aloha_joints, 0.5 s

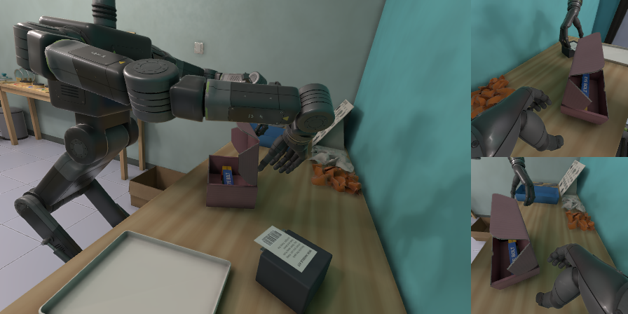R joints 84 15 -69 31 108 -92 -40, 576 -121 185, -48 7 -87, 40 90 -15, 65, tips 15 6 124, 21 87 126, 4 87 126, -13 87 121, -27 89 109. L joints 68 61 -63 95 104 -67 3, 464 236 183, -35 -30 -89, -82 56 13, 66, tips 15 -6 125, 21 -87 126, 4 -87 125, -13 -87 122, -28 -90 109. Torso joints 300. Base. Camera 581 -698 423, -15 92 -37, 97 21 12
[1.182, 1.066, -1.104, 1.662, 1.811, -1.165, 0.052, 0.68, 0.015, -0.006, 0.125, 0.021, -0.087, 0.126, 0.004, -0.087, 0.125, -0.013, -0.087, 0.122, -0.028, -0.090, 0.109, 1.458, 0.262, -1.200, 0.536, 1.876, -1.599, -0.691, 0.68, 0.015, 0.006, 0.124, 0.021, 0.087, 0.126, 0.004, 0.087, 0.126, -0.013, 0.087, 0.121, -0.027, 0.089, 0.109, 0.300, 0.000, 0.000, 0.000]

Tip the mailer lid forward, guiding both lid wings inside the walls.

[1.191, 1.043, -1.103, 1.622, 1.822, -1.183, 0.072, 0.68, 0.015, -0.006, 0.125, 0.021, -0.087, 0.126, 0.004, -0.087, 0.125, -0.013, -0.087, 0.122, -0.028, -0.089, 0.109, 1.459, 0.260, -1.200, 0.533, 1.876, -1.599, -0.692, 0.68, 0.015, 0.006, 0.124, 0.021, 0.087, 0.126, 0.004, 0.086, 0.126, -0.013, 0.087, 0.121, -0.027, 0.089, 0.109, 0.300, 0.000, 0.000, 0.000]
